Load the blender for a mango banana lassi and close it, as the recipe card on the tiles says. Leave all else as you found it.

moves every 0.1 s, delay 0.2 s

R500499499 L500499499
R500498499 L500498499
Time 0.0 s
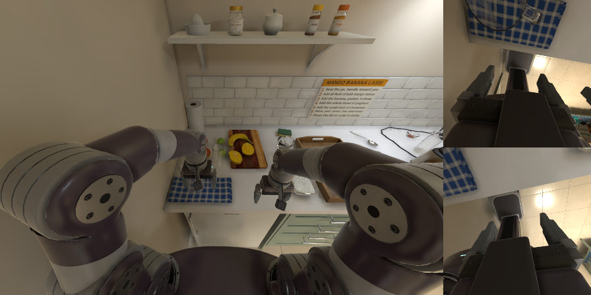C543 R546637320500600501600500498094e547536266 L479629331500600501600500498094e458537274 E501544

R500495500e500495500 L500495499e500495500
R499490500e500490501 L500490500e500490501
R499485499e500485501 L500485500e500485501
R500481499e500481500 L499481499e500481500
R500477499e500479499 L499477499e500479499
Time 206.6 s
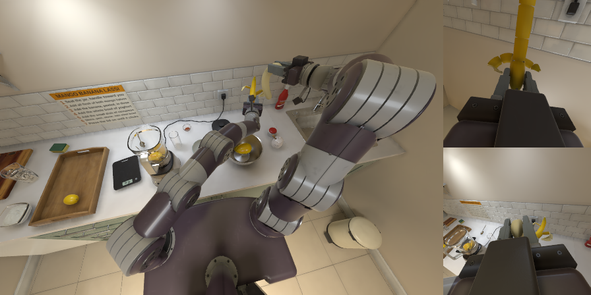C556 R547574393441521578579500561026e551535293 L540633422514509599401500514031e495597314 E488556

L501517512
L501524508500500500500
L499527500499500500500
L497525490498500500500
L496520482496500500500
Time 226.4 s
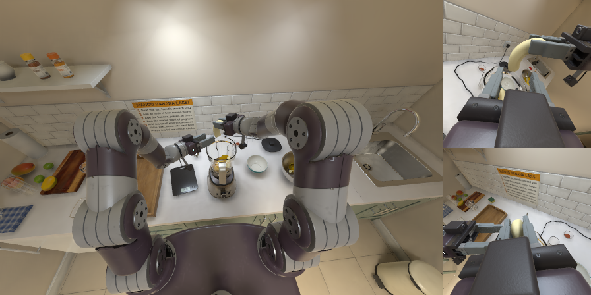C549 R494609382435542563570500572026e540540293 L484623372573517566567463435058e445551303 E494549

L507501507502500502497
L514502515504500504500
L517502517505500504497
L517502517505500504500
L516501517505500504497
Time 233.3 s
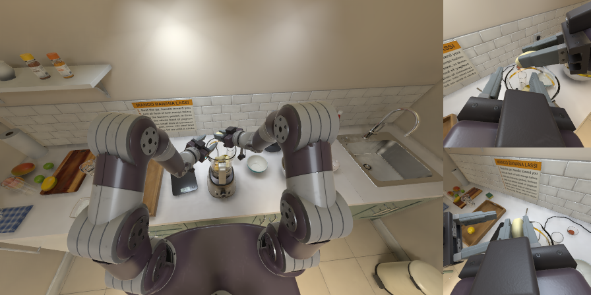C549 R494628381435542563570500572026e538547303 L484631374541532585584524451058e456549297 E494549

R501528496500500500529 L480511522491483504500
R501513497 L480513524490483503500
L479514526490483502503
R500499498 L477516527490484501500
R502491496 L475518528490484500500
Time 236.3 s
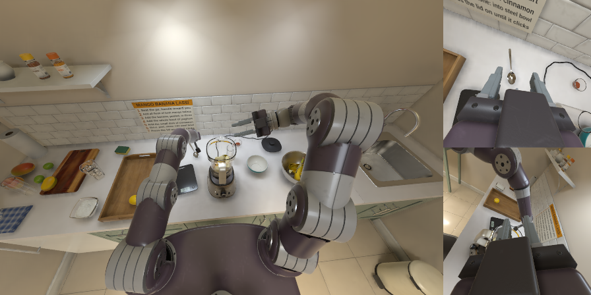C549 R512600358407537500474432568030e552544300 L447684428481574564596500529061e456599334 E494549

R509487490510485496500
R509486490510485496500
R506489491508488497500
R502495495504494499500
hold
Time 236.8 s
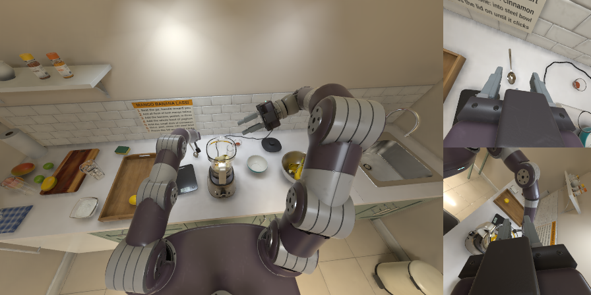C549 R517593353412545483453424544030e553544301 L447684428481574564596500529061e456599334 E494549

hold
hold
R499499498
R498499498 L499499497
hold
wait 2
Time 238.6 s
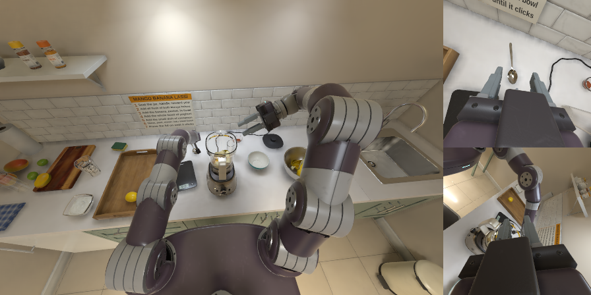C549 R517594353413546481451423542030e553544302 L447686427481574564596500529061e456600334 E494549

R499518499e500520502 L500518498e500520501
R499515499e500517502 L499515498e500518500
R500517498e500519502 L499517498e500520500
R500520498e500521501 L499519498e500522500
R499519498e500522501 L500519498e500521500
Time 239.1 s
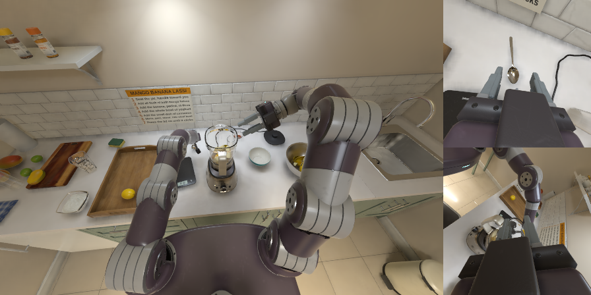C549 R517594353413546481451423542030e553545302 L447686427481574564596500529061e456601335 E494549

R499515499e500520501 L500515498e500518500
R499509498e500516500 L500510497e500513499
R499504498
hold
hold
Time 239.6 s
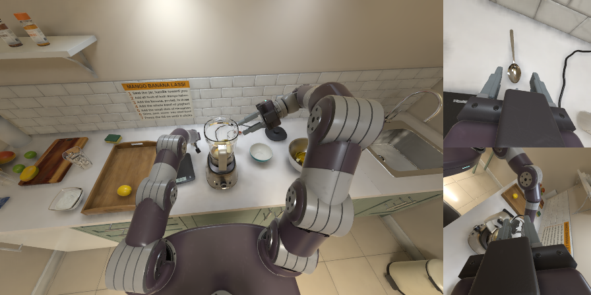C549 R517592353413546481451423542030e553543301 L447684427481574564596500529061e456599334 E494549

L499501498
R500500499
L499502500
L497509504501498501500
L495518508503496501500
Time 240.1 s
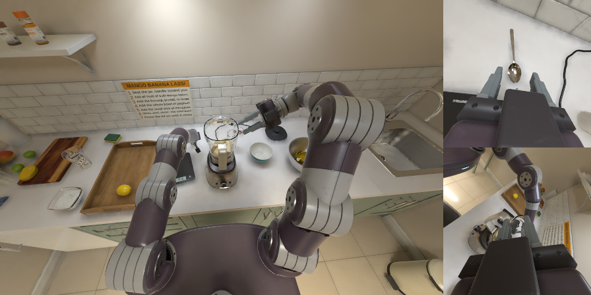C549 R517592353413546481451423542030e553543301 L447684427481574564596500529061e456599334 E494549

L495521509503496501500
L495521509503496501500
L497518506
L498515503
L498513502
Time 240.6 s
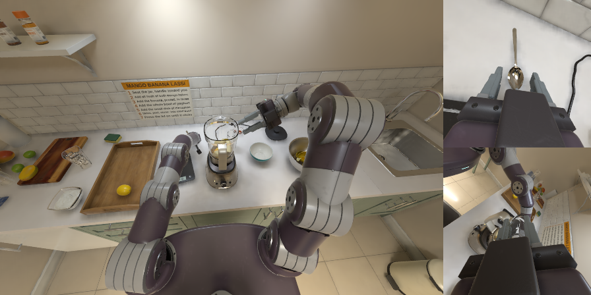C549 R517592353413546481451423542030e553543301 L445693432476572565594500535061e456613335 E494549

L499511501501500500500
L499506500
hold
hold
hold
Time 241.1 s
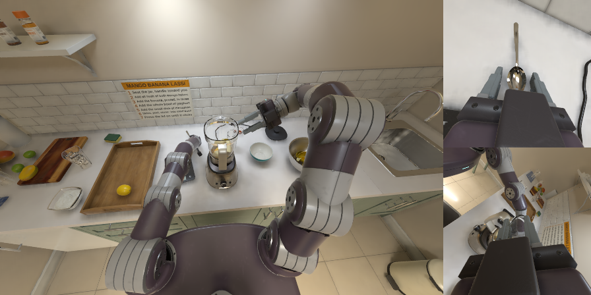C549 R517592353413546481451423542030e553543301 L444700434475571566594500535061e456624335 E494549

L500500498
L500502498
L500503497
L499503498
L499503498
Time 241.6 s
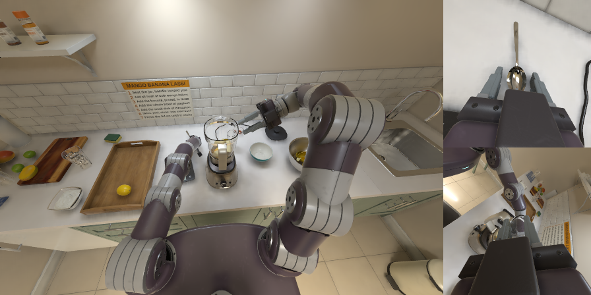C549 R517592353413546481451423542030e553543301 L444701434475571566594500535061e456626334 E494549

L499503498
L500499498
hold
hold
L499499498
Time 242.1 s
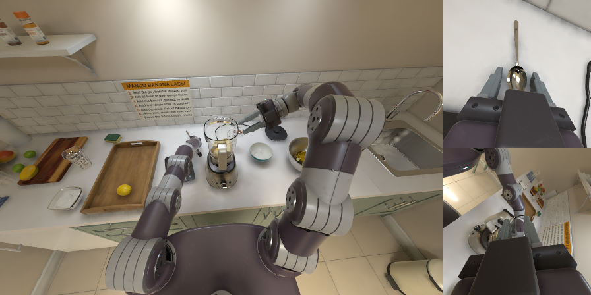C549 R517592353413546481451423542030e553543301 L444702434475571566594500535061e456628334 E494549

hold
hold
L500498496501499500494
L500498495
L501498496500500500494
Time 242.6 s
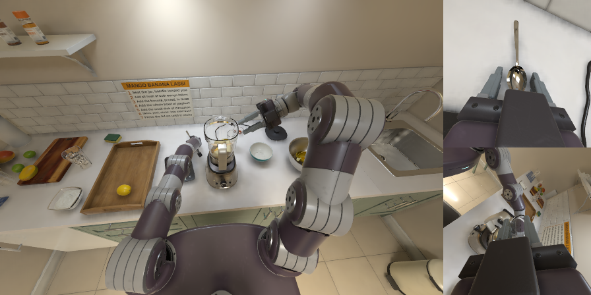C549 R517592353413546481451423542030e553543301 L444701433475571566593500536055e456626334 E494549

hold
L500498498500500500494
hold
L499499498500500500494
hold
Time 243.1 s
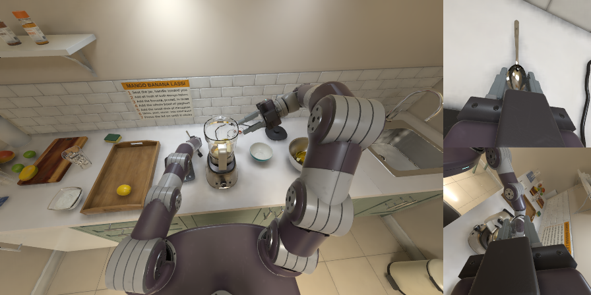C549 R517592353413546481451423542030e553543301 L445701433474571566593500536043e456625334 E494549

L499499497500500500494
hold
L500499498
hold
hold
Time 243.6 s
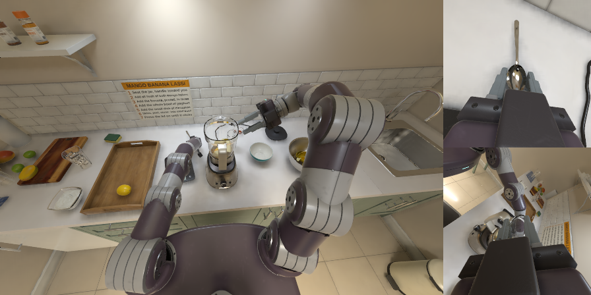C549 R517592353413546481451423542030e553543301 L445701433474571566593500536042e456625334 E494549

hold
hold
L499493497
L498486496
L496478493
L493472489
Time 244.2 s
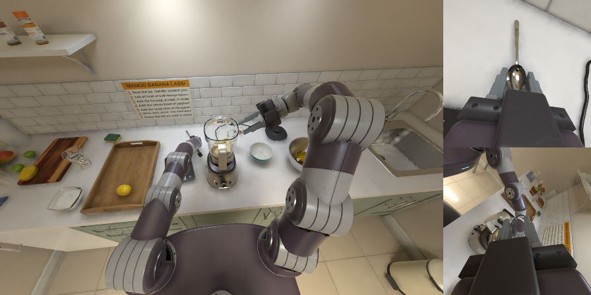C549 R517592353413546481451423542030e553543301 L444700433474571566593500536042e456624335 E494549

L490466485
L488466483
L491478488
L496492494
hold
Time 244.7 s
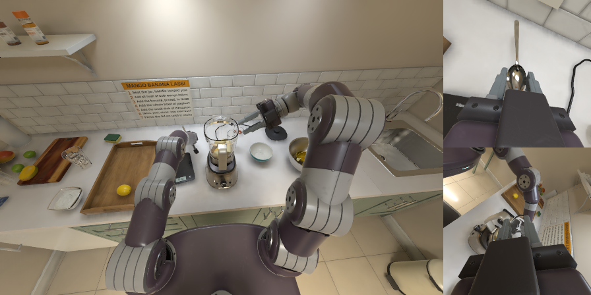C549 R517592353413545481451423542030e553543301 L440684428474570567593500536042e454602335 E494549

hold
hold
hold
L500498498
L500498499
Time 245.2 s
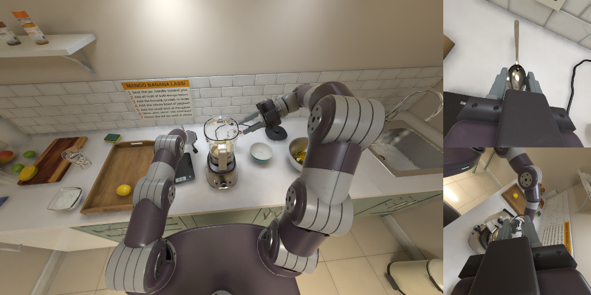C549 R517592353413546481451423542030e553543301 L440684427474571566593500536042e454599334 E494549

hold
hold
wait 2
R499497498 L499497498
R499493498e500495502 L499492498e499494500
R500486499e500487502 L499486498e499488500
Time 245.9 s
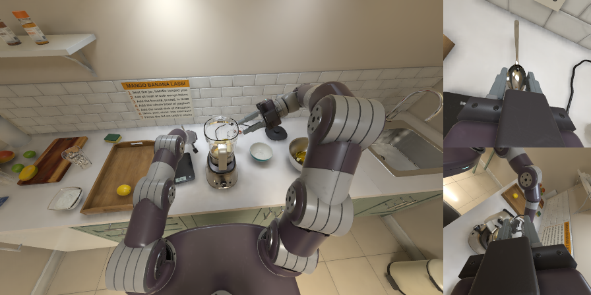C549 R517592353413546481451423542030e553543301 L440684427474570566593500536042e454599334 E494549

R500480499e500482502 L500480498e499482500
R500476498e500480501 L500475498e499478500
R499474498e500479501 L500474498e499477500
R499475498e500479501 L499475498e499478500
R499478498e500480502 L499478498e499481500
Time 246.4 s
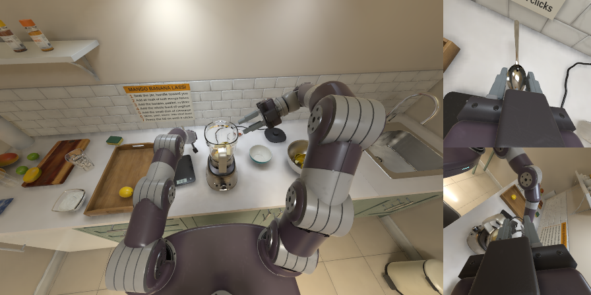C549 R517591353413546481451423541030e553543301 L440683427474570566593500536042e454598334 E494549

R500480499e500481502 L500479499e499482500
R500480499e500481502 L500480498e499481500
R499478498e500480502 L500478498e499480500
R499479498e500480502 L500479498e499481500
R499479498e500480502 L499478498e499480500
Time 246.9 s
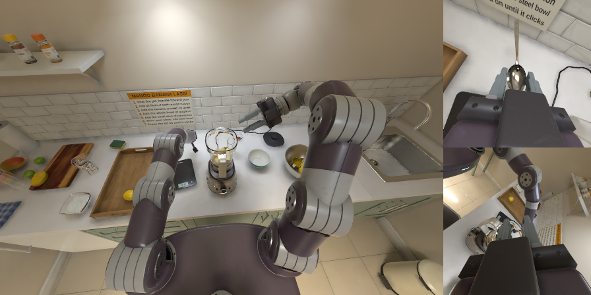C549 R517590353413546481451423542030e553543301 L440682428474570566593500536042e454598334 E494549

R500478498e500480502 L499478498e499480500
R500478499e500480502 L500478498e499481500
R500483499e500481503 L500482498e499484500
R499490498e501486504 L500489498e499490501
hold
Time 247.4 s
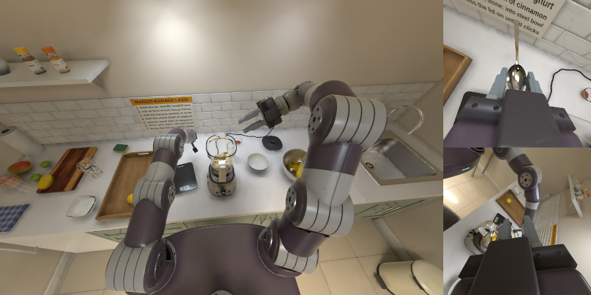C549 R517590353413546481451423541030e553543301 L440682428474570566593500536042e454598334 E494549

R499498499
hold
hold
hold
B500502500
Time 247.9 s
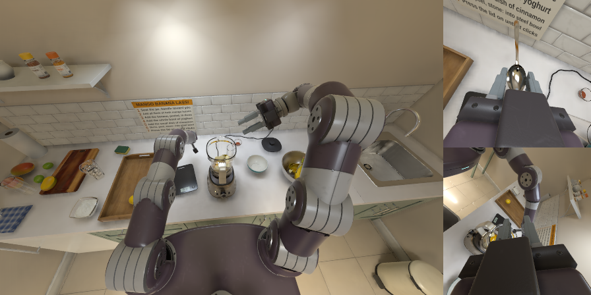C549 R517592353413546481451423542030e553543301 L440684428474570566593500536042e454599334 E494549

B500509500
B500521500
B500534500
B501545500
B501553500
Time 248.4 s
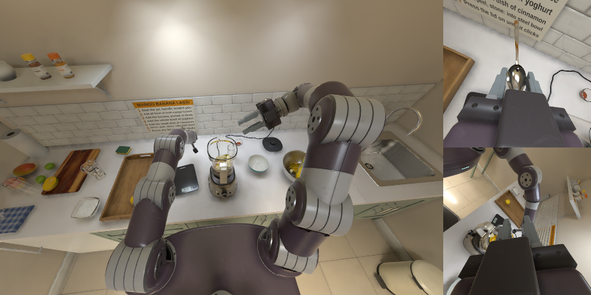C549 R516592353413545481451423542030e547543300 L438683427474570566593501536042e448599334 E494549

B500559499
B500562499
B501561500
B501557500
B500550500
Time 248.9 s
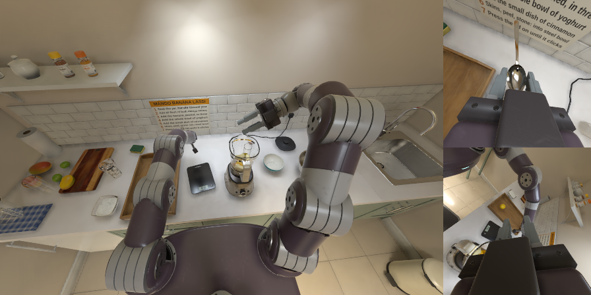C549 R517592353413546481451424542030e553543301 L440684427474571566593500536042e454599334 E494549

B500541500
B501530500
L504497498500500500500 B501517500
hold
hold
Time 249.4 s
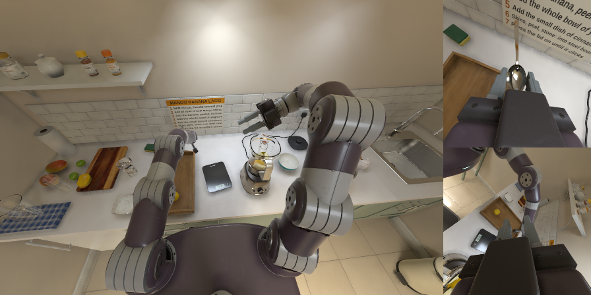C549 R518592353413546481451424541030e555543301 L441684428475571566593500536042e456599335 E494549

hold
hold
hold
hold
hold
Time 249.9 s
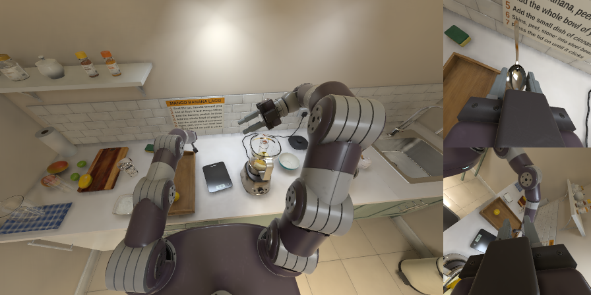C549 R517592353413545481451423542030e551543301 L440683427474571566593500536042e452599334 E494549

hold
L502499498
hold
R497503499 L500498495500501500500
R491510502 L500496489500503500500
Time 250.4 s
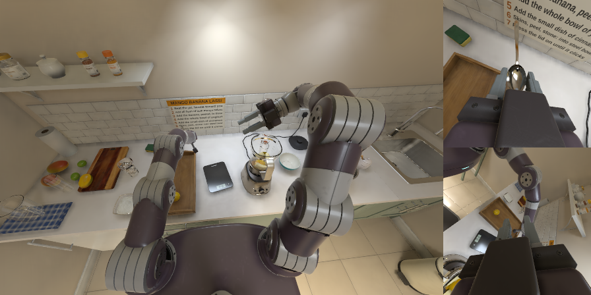C549 R517592353413546481451423542030e553543301 L440683427475571566593500536042e454599334 E494549

R488515504 L501494485500505500500
R487517505500500500500 L502495483499505499500
R488517504 L503495482499505499500
R489517505500500500500 L502495482499505500500
R488517505 L502495482499505500500
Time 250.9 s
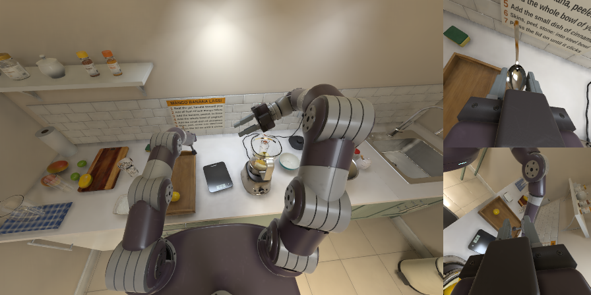C549 R513598355413545481451423542030e552545304 L441682423479571567595500530042e453593332 E494549

R488517504500500500500 L502495482499505500500
R488517504 L502496482499505500500
R488517504500500500500 L502496481499505500500
R488517504 L503496481500505499500
R488517504 L504496481500505498500
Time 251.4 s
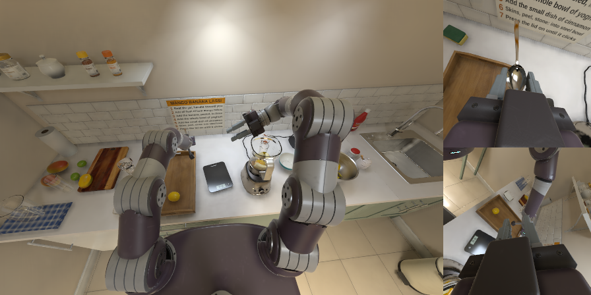C549 R506609359413545480451423541030e549551312 L443679413487572568598500519042e451586325 E494549

R488517504 L505496482500506498500
R489515503e497505506 L505495483501507498500e495506476
R490515503e496508511 L503495483501507498500e494506476
R489515503e495509511 L502496482501507497500e493497486
R488515503e495511509 L503496482501507496500e492486498
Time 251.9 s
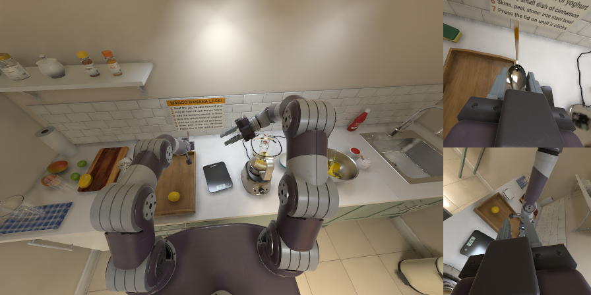C549 R500618362413545480451424541030e547555318 L447677404497571570600496508042e449587312 E494549

R488516504e497508504 L505495480500509494500e490480504
R488517504 L506494479500511493500
R488517503 L506494477500511492500
R488518503 L506494476500512491500
R488517503 L506492476500513490500
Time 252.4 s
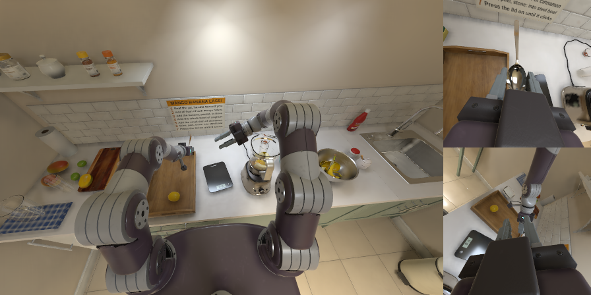C549 R494627364413545479451423541030e544560322 L449675395514570570599488493042e445579312 E494549

R488517503 L506491475499513490500
R488517502 L505490474498513490500
R488517502501501499500 L505489473498514489500
R487517502 L504488473498515489500
R486516501 L503488473497515489500
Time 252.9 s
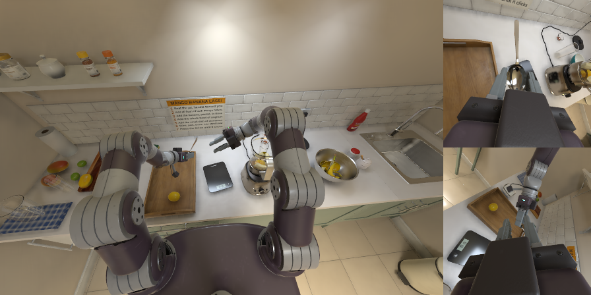C549 R487638367413545479451424541030e540568327 L452671380544566561590469469042e435572310 E494549

R486516501 L503487473496515489500
R486515500 L503486473497515489500
R485514499 L503486472496515489500
R484513497 L502485473496515489500
R483512497 L501485473495515490500
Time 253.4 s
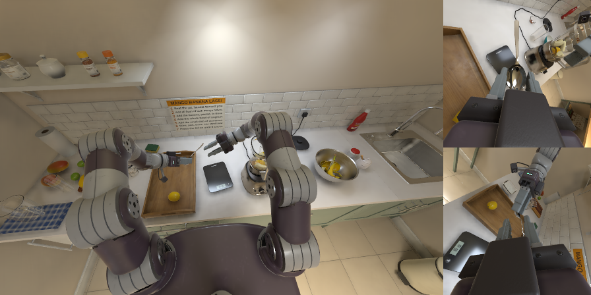C549 R479647368413546480450424541030e536573330 L454665366568559544573452451042e428570309 E494549

R485511497 L501485474495515491500
R490506498 L501490483497510493500
hold
hold
R502499498
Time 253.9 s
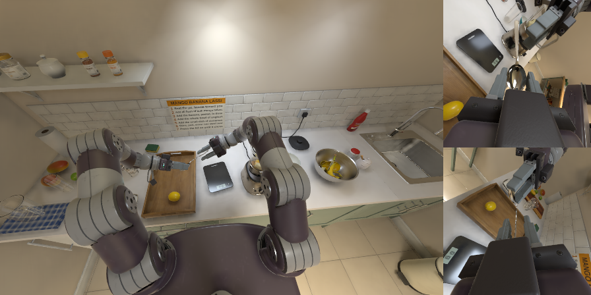C549 R471653368413546480450424541030e531578332 L455658353585549520550437441042e422571309 E494549

hold
hold
R501499499
R502499499 L502499500
hold
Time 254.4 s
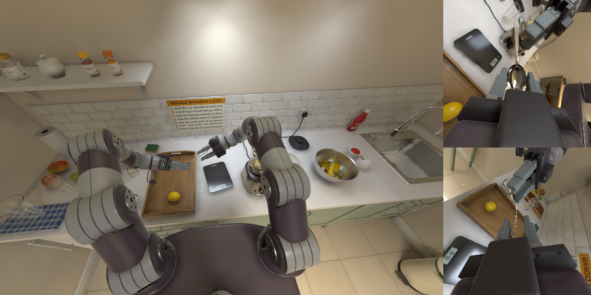C549 R471653367413546480451424541030e531577332 L454658353586548520549436440042e422572310 E494549

L501499499
hold
hold
R496504498497504503500
R491509498493508506496
R488510497494507505500
